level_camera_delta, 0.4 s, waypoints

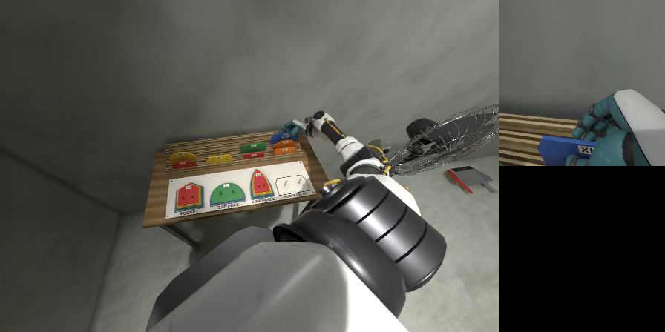R 178 628 645, -71 70 -2, -9 -7 99, 18, tips 15 30 124, 21 63 125, 4 64 126, -12 64 122, -27 66 110. Base. Head -37 55. Camera 727, 0 82 57, 100 0 0

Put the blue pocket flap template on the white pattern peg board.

R499503500500500500499t500500500i500500500m500501499r500500500l500500500 B500500500
